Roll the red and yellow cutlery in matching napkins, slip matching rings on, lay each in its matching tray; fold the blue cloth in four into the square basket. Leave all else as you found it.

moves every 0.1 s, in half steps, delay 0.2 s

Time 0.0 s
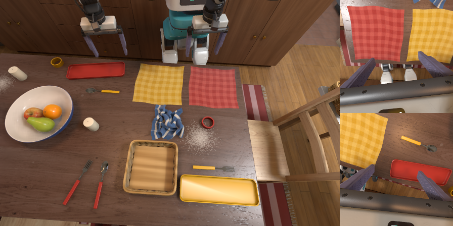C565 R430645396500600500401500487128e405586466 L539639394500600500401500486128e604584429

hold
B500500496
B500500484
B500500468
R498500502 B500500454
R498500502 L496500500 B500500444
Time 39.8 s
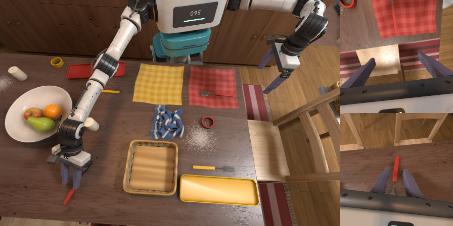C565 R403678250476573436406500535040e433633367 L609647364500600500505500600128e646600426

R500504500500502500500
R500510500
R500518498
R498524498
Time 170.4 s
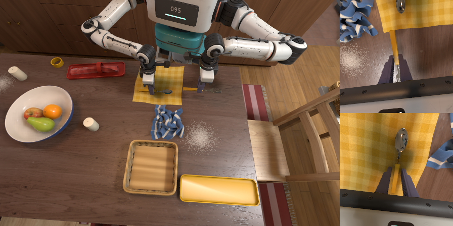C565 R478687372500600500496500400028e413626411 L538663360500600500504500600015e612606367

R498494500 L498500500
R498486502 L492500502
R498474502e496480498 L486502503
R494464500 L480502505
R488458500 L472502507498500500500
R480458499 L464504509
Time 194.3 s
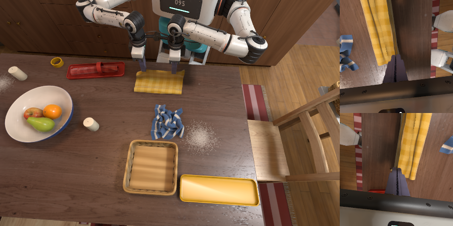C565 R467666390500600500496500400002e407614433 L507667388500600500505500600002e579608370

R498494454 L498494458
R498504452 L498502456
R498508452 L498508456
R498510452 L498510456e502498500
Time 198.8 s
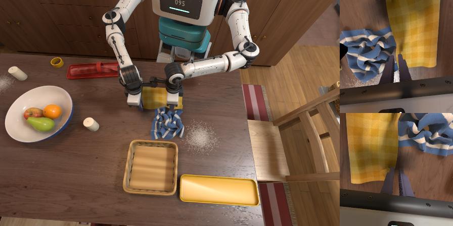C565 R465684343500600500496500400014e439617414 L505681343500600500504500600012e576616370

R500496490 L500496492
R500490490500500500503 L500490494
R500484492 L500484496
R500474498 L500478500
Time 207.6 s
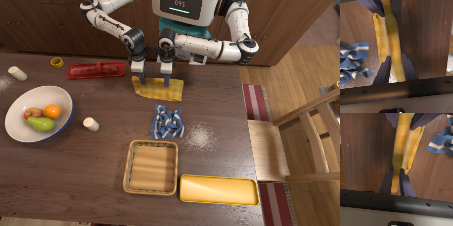C565 R467671377500600500496500400018e413614428 L498671376500600500504500600031e573611370

R501466528 L501466528500500500497
R501470534 L501472532
R501474536 L501474536500500500497
R502478538e485474517 L502478540
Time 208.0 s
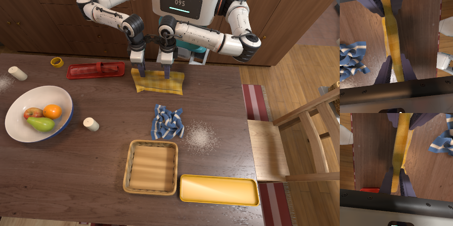C565 R467663383500600500496500400018e410610430 L499662382500600500504500600026e572606370

R503480536e485466519 L502482538502500500497
R503482534e487474518 L501484534
R501488524 L501488524
R499494514 L501492514500502498497
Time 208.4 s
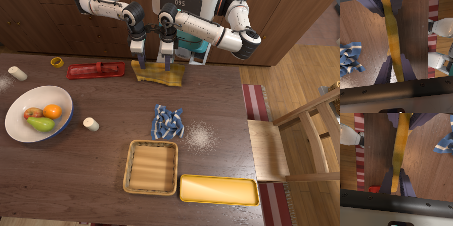C565 R468658391500600500496500400018e407605434 L499657390500600500504500600025e571603371

hold
hold
L500500500
R500500500
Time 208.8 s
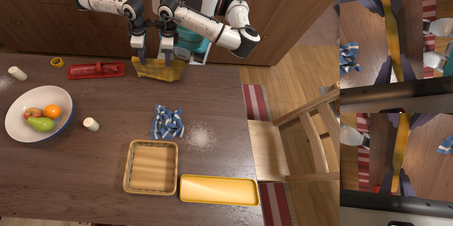C565 R468656395500600500496500400019e406603436 L499655394500600500504500600025e569602371

hold
hold
hold
hold
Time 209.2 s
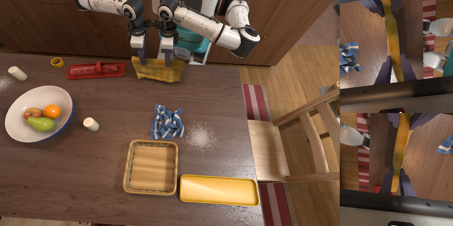C565 R468656395500600500496500400019e406603435 L499655394500600500504500600025e569602371

hold
hold
hold
hold
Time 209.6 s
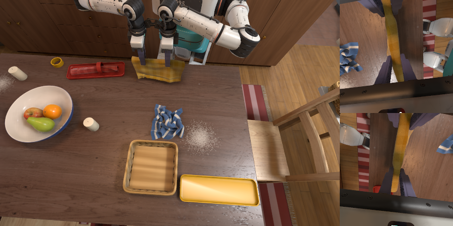C565 R468656395500600500496500400019e406603435 L499655394500600500504500600025e569602371

hold
hold
hold
hold
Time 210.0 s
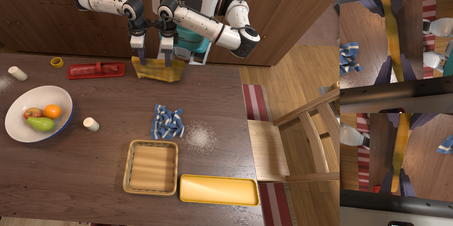C565 R468656395500600500496500400019e406603435 L499655394500600500504500600025e569602371

hold
hold
hold
hold
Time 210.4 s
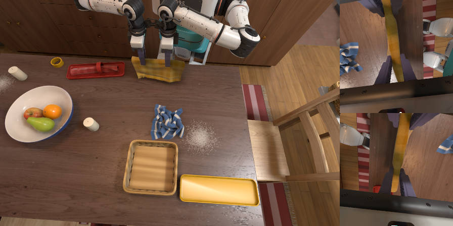C565 R468656395500600500496500400019e406603435 L499655394500600500504500600025e569602371

R500502498 L500502498
R500504494 L500506496
R500510488 L500510490
R499514484 L499514484
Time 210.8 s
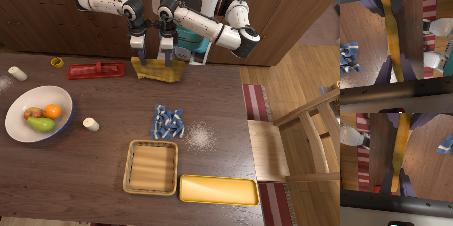C565 R468656395500600500496500400019e406603435 L499656393500600500504500600025e569602371

R499514476498500500500 L499516478
R499514472 L499516472
R499514466 L499514466
R499514464 L499514464
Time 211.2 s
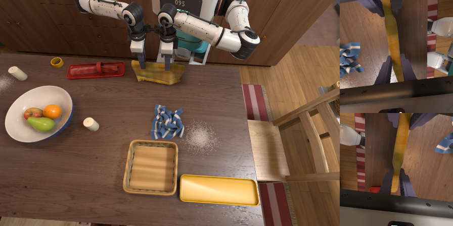C565 R468659391500600500496500400019e407605434 L499659389500600500504500600025e570604371

R499516464 L497516466
R497518464 L497520466
R497520466 L497520466
R499522466 L499522466
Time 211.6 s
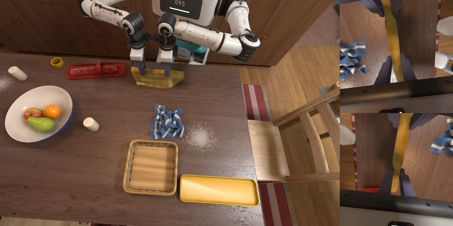C565 R467663383500600500496500400019e410606431 L498662381501600500504500600025e571607370

R499524468 L499524470
R499526470 L499526472
R499528474 L499528474
R499528476 L499530476e502506500
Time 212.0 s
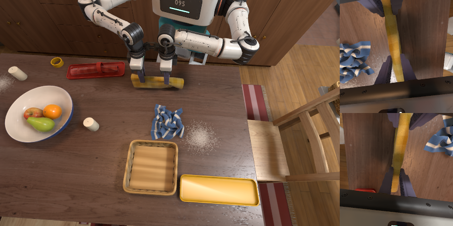C565 R467668375500600500496500400019e413609428 L498668374500600500504500600025e572610370

R499530476e510508490 L499530476
R499530476 L499530476e502516498
R499530478 L499532480e502524500
R499532482 L499532482
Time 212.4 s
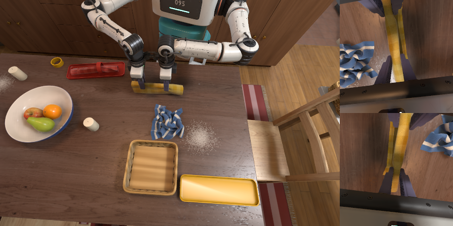C565 R467674370500600500496500400019e416612426 L498674368500600500504500600025e573611370

R499526484 L499526484
R501524484 L501524486
R501524484 L501524486
R499520486 L498522488
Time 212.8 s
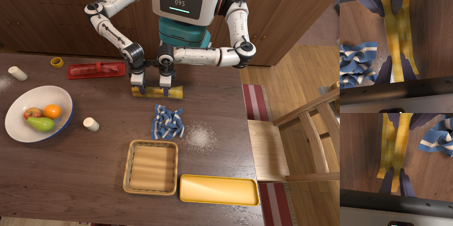C565 R467681366500600500496500400019e418615424 L498681364500600500504500600025e572615370

R498516488 L498516490
R500512490 L500512490
R500506492 L500508492
R500504494 L500504496
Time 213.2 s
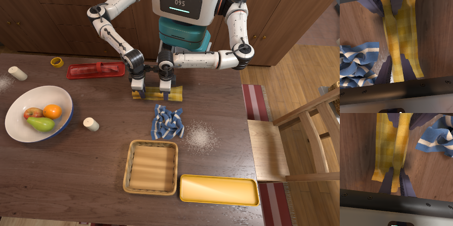C565 R467686363500600500496500400019e420618423 L498685362500600500504500600025e572618370

R500502498
L500502500
hold
hold
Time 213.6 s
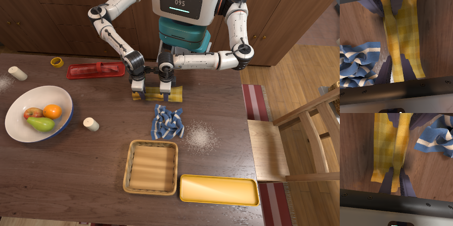C565 R467686362500600500496500400019e421618422 L498686361500600500504500600025e572618370

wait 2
R500500498
R500500496 L500502498
R500502492 L500502494
R500502490 L498500492
R498502490 L498502492
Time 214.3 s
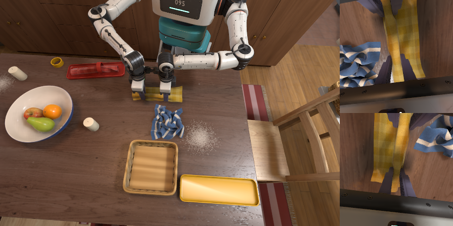C565 R467686362500600500496500400019e421618422 L498686360500600500504500600025e572618370

R500504490 L500502494
R500504492 L500502496
L500504498
R500502498
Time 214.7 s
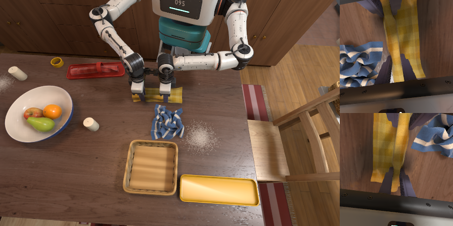C565 R466687360500600500496500400019e423618421 L497686359500600500504500600026e572618370

L500502500
hold
hold
R500500498500502500520 L500502500500500500521
hold
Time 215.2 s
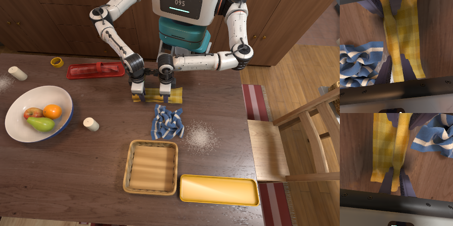C565 R466687359500600500496500400018e423619421 L497686359500600500504500600025e571619370

hold
hold
hold
hold
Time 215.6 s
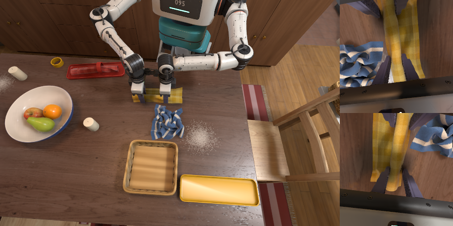C565 R467687359500600500496500400038e423619421 L497686359500600500504500600043e572619370

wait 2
L500498500
R500496502 L500494500
R500488502e500486498 L500488500
R500474500 L500476500
R500464502500500500497 L502466502500500500497
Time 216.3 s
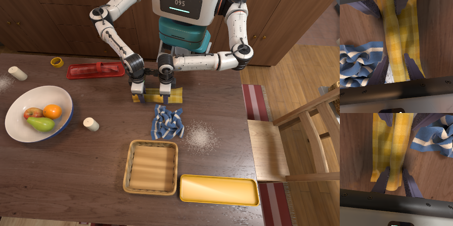C565 R466687359500600500496500400038e423618421 L497686359500600500504500600046e572618370

R500460508 L504464506
R497462514 L507466514
R497472526500500500497 L515472527
R496480538500500500497 L519480535500500500497
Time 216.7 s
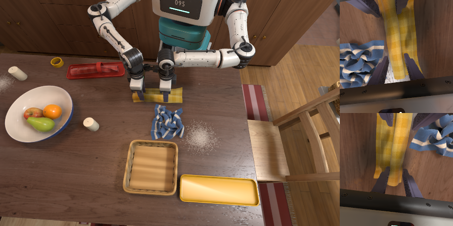C565 R466679360500600500496500400038e422614421 L498679359500600500504500600046e572616370

R494484540500500500497e482496511 L521486535e524486499
R495488536502500500497e477492517 L519490533502500500497
R497494526502500500497 L513492525
R497498516500500500497 L507496516502500500497
